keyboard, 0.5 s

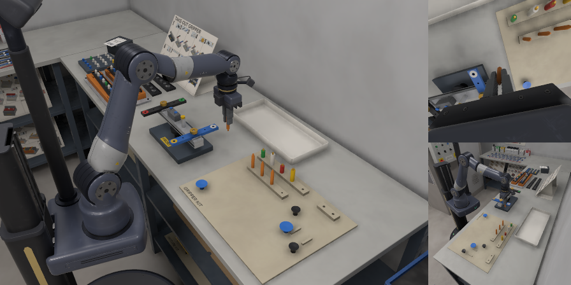R 26 785 1209, 0 100 0, 54 0 -84, 11. Camera 972, -2 59 81, 100 3 0

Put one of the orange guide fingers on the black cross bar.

> a79 r3 w93 x10
